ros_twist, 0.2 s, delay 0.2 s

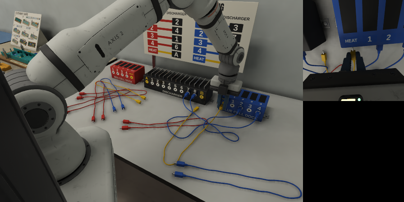R 318 -588 812, -1 1 -100, -71 -70 0, 12. Base. Camera -309 -173 1316, 82 -15 -56, -21 -98 -4

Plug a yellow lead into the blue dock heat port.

twist: {linear: {x: 0.004, y: -0.004, z: 0.002}, angular: {x: 0.00, y: 0.00, z: 0.00}}
gripper: {position: 0.000}
cmd_vel: {linear: {x: 0.000, y: 0.000}, angular: {z: 0.00}}
